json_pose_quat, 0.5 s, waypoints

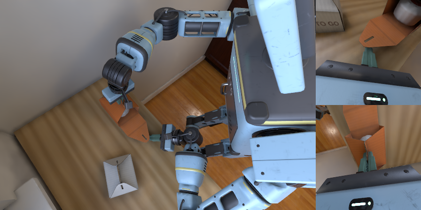R 532 13 150, 6 -2 -100, 69 72 3, 3. L 388 125 20, 85 -2 -53, -3 -100 0, 0. Base. Camera 419 327 819, -6 -42 -90, -99 -8 11
{"right": {"position": [0.532, 0.013, 0.150], "rotation": [0.029, 0.371, 0.928, 0.002], "gripper": 0.003}, "left": {"position": [0.388, 0.125, 0.020], "rotation": [0.006, 0.875, -0.012, 0.484], "gripper": 0.000}, "base": [0.000, 0.000, 0.000]}

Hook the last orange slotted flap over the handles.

{"right": {"position": [0.533, 0.013, 0.113], "rotation": [0.029, 0.373, 0.927, 0.002], "gripper": 0.000}, "left": {"position": [0.414, 0.110, 0.061], "rotation": [0.018, 0.872, -0.034, 0.488]}}
